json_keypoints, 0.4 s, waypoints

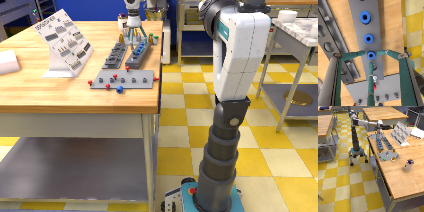R 369 -623 960, 0 0 -100, -65 76 0, 42, tips 0 -28 200, 24 14 199, -24 14 199. Base. Camera 280 666 1438, -2 -83 -56, -100 4 -2
{"arm": {"points": [369.5, -622.8, 1080.2, 389.6, -646.6, 960.2, 349.1, -599.1, 960.2], "thumb": [0.0, -27.5, 199.6], "index": [24.2, 13.6, 199.3], "middle": [-23.8, 13.8, 199.3]}, "base": [0.0, 0.0, 0.000]}

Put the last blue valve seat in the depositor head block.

{"arm": {"points": [374.1, -559.0, 1115.1, 395.1, -584.1, 995.6, 357.3, -534.7, 994.7], "thumb": [0.0, -27.5, 199.7], "index": [24.3, 13.7, 199.3], "middle": [-23.9, 13.7, 199.3]}}
